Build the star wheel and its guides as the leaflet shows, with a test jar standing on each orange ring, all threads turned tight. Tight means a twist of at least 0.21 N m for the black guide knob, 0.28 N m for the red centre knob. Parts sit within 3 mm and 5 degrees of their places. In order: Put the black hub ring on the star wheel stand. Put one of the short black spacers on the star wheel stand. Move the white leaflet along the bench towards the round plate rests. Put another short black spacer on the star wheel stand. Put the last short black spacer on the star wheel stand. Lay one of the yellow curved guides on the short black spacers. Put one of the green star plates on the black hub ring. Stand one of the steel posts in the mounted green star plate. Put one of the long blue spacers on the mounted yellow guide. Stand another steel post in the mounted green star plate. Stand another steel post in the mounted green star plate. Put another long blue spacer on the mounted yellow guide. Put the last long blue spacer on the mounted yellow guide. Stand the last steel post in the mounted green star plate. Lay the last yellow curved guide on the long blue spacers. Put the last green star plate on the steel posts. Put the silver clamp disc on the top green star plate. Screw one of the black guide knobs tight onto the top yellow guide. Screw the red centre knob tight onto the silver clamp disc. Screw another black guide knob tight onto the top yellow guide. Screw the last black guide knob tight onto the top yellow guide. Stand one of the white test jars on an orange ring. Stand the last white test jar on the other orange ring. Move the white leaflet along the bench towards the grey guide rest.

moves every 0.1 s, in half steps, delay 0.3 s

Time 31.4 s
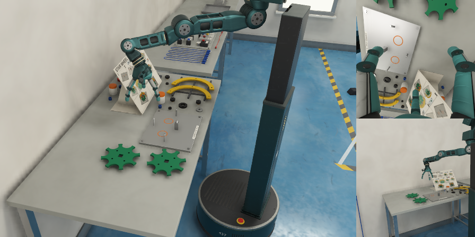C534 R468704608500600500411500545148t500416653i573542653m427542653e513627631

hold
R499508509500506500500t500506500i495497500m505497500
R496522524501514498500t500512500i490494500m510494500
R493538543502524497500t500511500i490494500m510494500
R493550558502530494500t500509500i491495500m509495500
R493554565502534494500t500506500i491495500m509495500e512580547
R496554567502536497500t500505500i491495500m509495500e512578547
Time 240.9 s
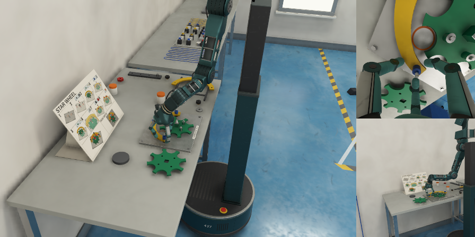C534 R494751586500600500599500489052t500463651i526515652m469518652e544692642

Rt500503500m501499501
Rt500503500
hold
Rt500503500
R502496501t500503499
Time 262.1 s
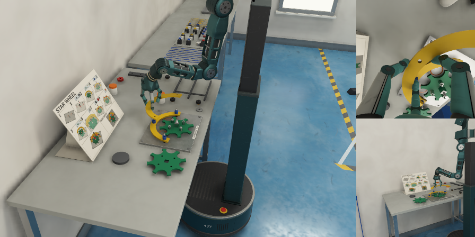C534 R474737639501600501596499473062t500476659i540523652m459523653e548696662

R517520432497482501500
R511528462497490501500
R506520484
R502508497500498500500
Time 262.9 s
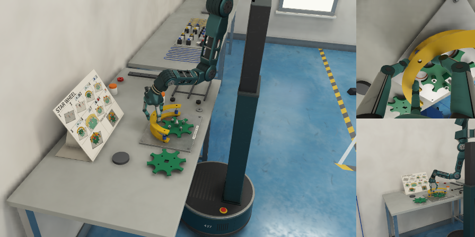C534 R480742615500600500600500494062t500476659i540523652m459523653e546695657

R502510501
hold
R500500500
hold
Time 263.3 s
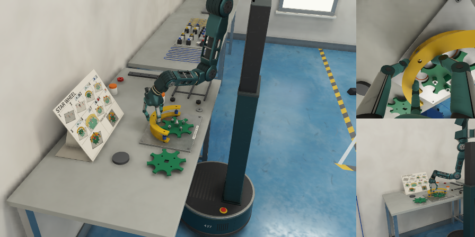C534 R479743614498600500600502495062t500476659i540523652m459523653e547695657

hold
R500502500501498498500
R500504500
R500504500502498501500
R500504500
R500502500500500500500
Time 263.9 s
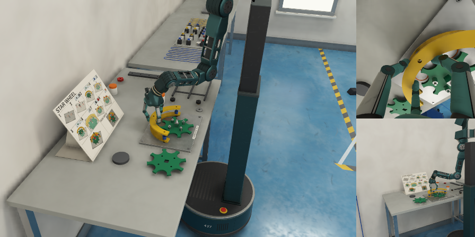C534 R479744614498600500600502495062t500476659i540523652m459523653e547695657

R500502500500502500500
R500504500
R500504500500498500500
R500502500
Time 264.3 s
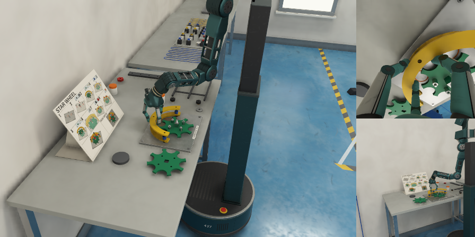C534 R479744614497600501600503496062t500476659i540523652m459523653e547695657

R500500500500500500500
R500500500
hold
hold
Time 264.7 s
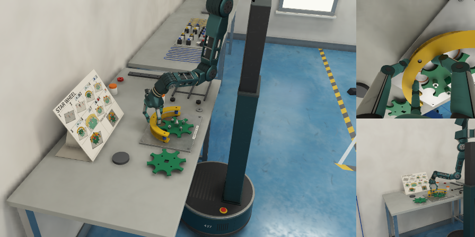C534 R479745614498600501600503496062t500476659i540523652m459523653e547695657

R500502500
R500504500
R500506500
R499504502498498499500
R499504502498500499500
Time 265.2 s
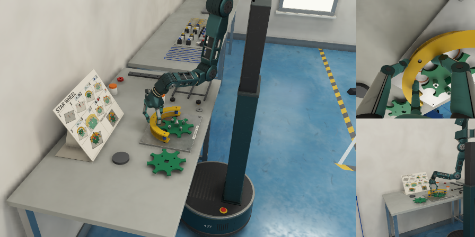C534 R479745614497600501600503495062t500476659i540523652m459523653e547695657

R500502500
hold
R500502500500498500500
hold
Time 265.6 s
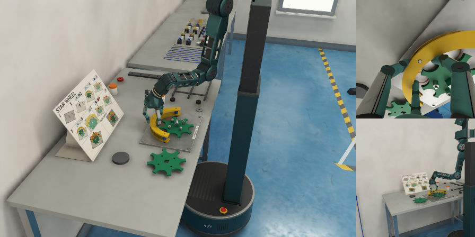C534 R479746614498600500600502495062t500476659i540523652m459523653e547695658

R500502500500500500500
R500504500
R500506500
hold
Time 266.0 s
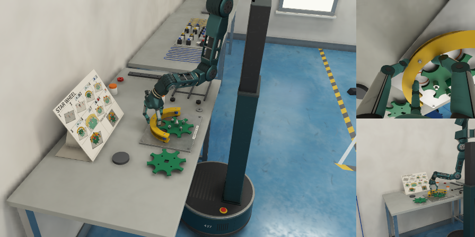C534 R479747614498600500600502496062t500475659i540523652m459523653e547695658

R500502500
hold
hold
Rt500511497i499500500m501499500
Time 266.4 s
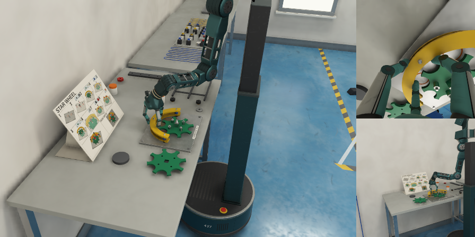C534 R479748614498600500600502495062t500476659i540523652m459523653e547695658

Rt500499500m501500500
Ri501501500m499501500
Rt500499499i502501500m498501500
Rt500499499i503502500m497502500
Rt500499499i504502500m496502500
Rt500495496i510506500m490506500
Rt500489494i516509499m484509499
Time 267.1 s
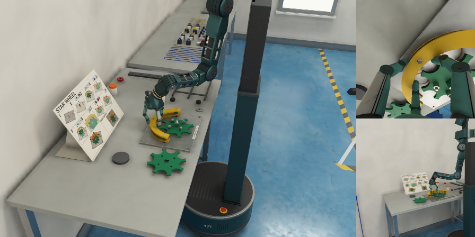C534 R480748614498600500600502495064t500472659i540523652m459523653e547695658

Rt500482495i522513498m479512498
Rt500477497i525514497m476514497
Rt500479499i527515495m474515495
Rt500481500i526515493m474515493
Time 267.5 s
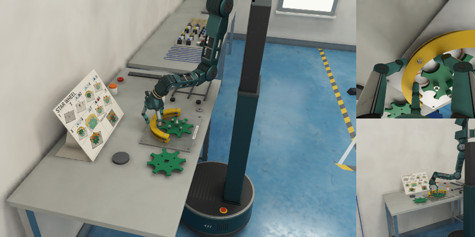C534 R480748614498600500600502495080t500467655i548528652m451528653e547695658

Rt500483500i523513492m478513492
Rt500483500i517510493m483510493
Rt500483500m486508493
Rt500487500
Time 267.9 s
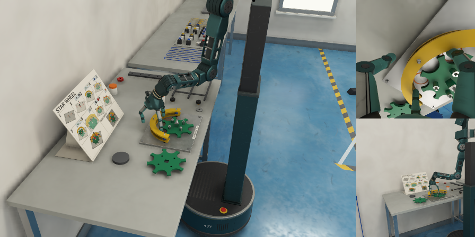C534 R480748614498600500600502495133t500441653i571541652m428541652e548695658

Ri513508492m489506493
hold
Ri513507492m491505493
R490498501
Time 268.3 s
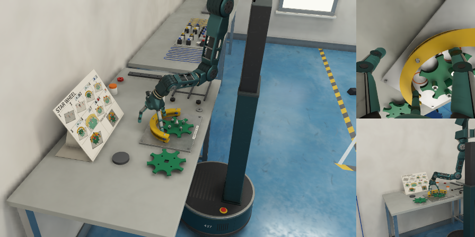C534 R481748614499600500600501496148t500419653i574543653m423544653e548695658

R493498500i512507492m492505494
R497498501m493504495
R499498502i511506493
R502498501m494503496
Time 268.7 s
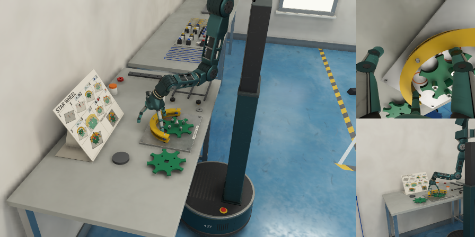C534 R481748614499600500600501496148t500416653i575543653m423544651e548695658

R502498501i508505495m495503497
Ri506504496m496502498
R499484502i504502497m498501499
R499460502i502501498m499500500
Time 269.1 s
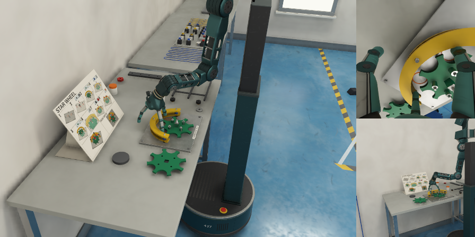C534 R481748614498600500600502495148t500416653i578545650m423545650e548696658

R502444482501494498500i501500499m501500500
R511442447501486498500i499500500m502499501
R521454418501480498500i495497504m504497503
R526472400501474498500i493496504m504497503
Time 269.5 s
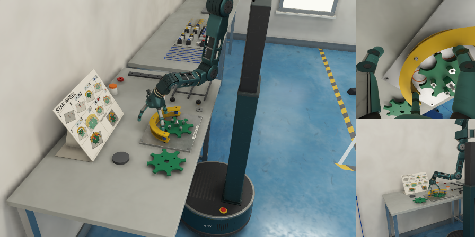C534 R482745614498600500600502495148t500416653i580546649m421545649e549696658

R530486390499472497500m504498502
R531492389499472497500
R531494393498472499500
R531496393498472499500
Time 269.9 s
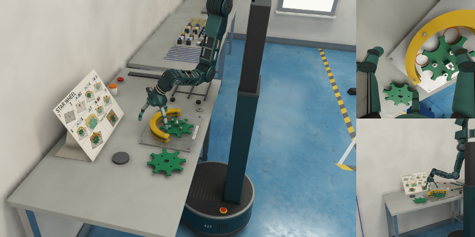C534 R485735600498600501600502509148t500416653i577544651m424544651e544694650

R532500394498474499500
R532502391498474499500
R532506394498474499500
R532514399498474499500
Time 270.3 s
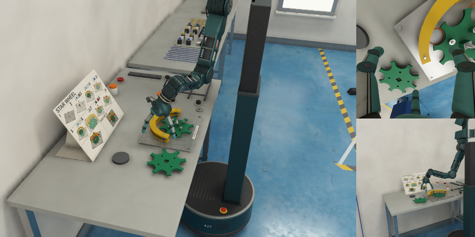C534 R492734576499600500596500529148t500417653i574542652m427542652e541690638

R527524420498478499500
R518534452497486501500
R507530478497494501500
R503516495
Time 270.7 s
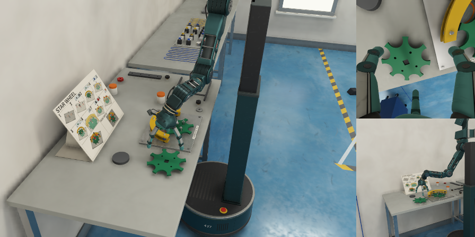C534 R499735554500600501588500547148t500417653i574542652m427542652e539682623

R500502500i499499500
hold
hold
R500524500
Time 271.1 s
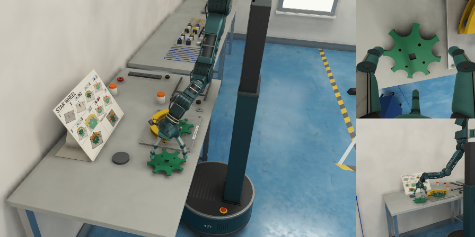C534 R501741547500600500585500552148t500417653i574542652m427542652e539679618

R500548500
R500558500
R500550500
R502542501
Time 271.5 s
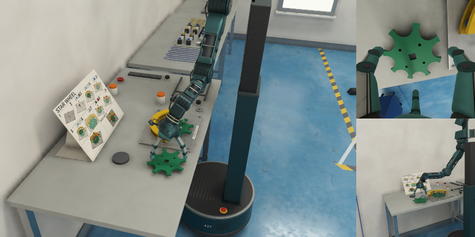C534 R501743547500600499585500552148t500417653i572542652m427542652e539679618

R502534501
R500518500
R500506500
hold
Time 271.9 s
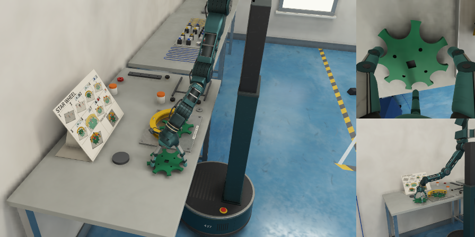C534 R501754547500600500585500552148t500417653i572542652m427542652e539677616

hold
Rt500504499i495497500m505497500
hold
Rt500504500i495497500m504497500
Rt500504500i495497500m504498500
Ri495497500m504498500
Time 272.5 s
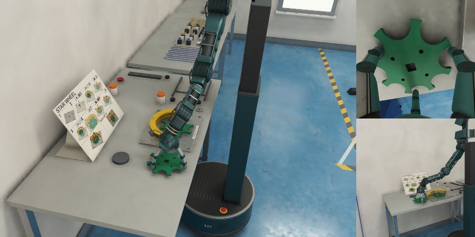C534 R501756547500600499585500552148t500418653i571541652m428541652e538676615

Rt500503500i495497500m504498500
Rt500503500i495497500m504498500
Rt500504500i495497500m504498500
Rt500504500i495497500m504498500
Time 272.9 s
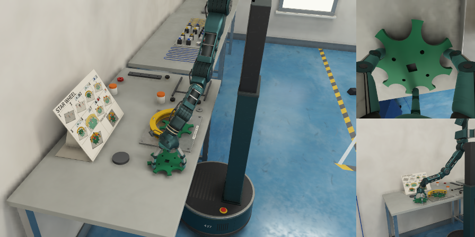C534 R501756547500600499585500552134t500423652i564537652m435538653e538676615

Rt500499500i499500500m504498500
R500500500m504498500
Rm504497500
Rm505497500
Rm505497500
Rm501500500
Rt500520502i480489501m518490501
Rt500536501i461478496m536479496
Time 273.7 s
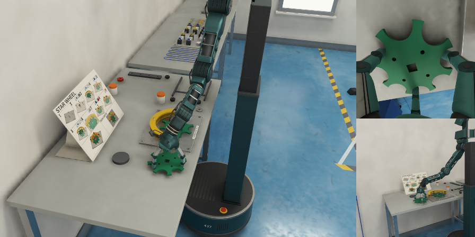C534 R501756547500600499585500552124t500423652i559534652m443533652e538676615

Rt500547497i450471488m550471487
hold
Ri454473488m546473487
Ri457474488m544474487
Ri457474488m543473487
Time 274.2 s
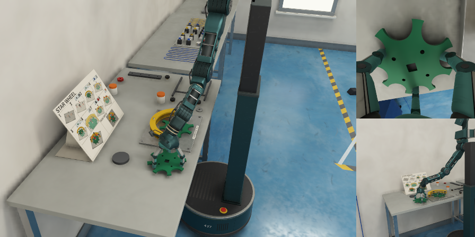C534 R501756547500600499585500552116t500425652i554531653m447531653e538676615

Ri457474488m543473487
Rt500525503i477486498m523486498
Rt500501500i500500501m500500501
Rt500499500i501500500m499500500
Rt500499500i501501500m499501500
Rt500499500i501501500m499501500
Rt500499500i502501500m498501500
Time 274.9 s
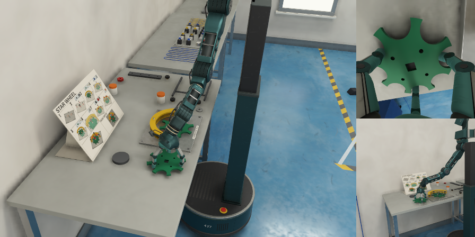C534 R501756547500600499585500552116t500422651i553530653m448530653e538676615

Rt500498501i510506500m490506500
R500498500t500495500i514508499m485508499
Rt500495501i515509499m484509499
Rt500498501
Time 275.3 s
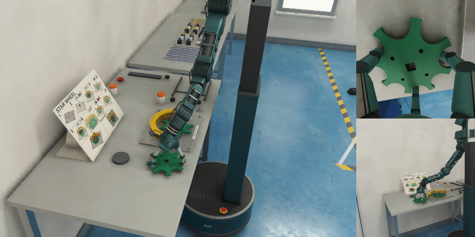C534 R501756547500600500585500552122t500419651i555532653m445532653e538676615

Rt500501501
Rt500502501
hold
Rt500501500
